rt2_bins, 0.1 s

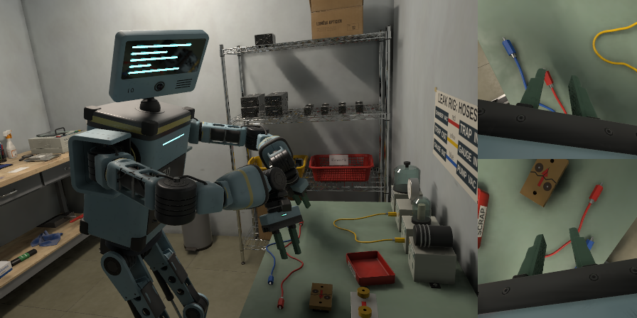R 556 -220 945, 27 -30 -91, -73 -68 1, 35. L 552 148 943, 26 38 -89, 81 -59 -2, 35. Base. Camera 711 -1132 1473, -28 92 -26, 96 27 -9

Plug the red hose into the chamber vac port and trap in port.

0 126 119 125 127 127 116 173 127 128 125 129 128 141 173 128 128 128
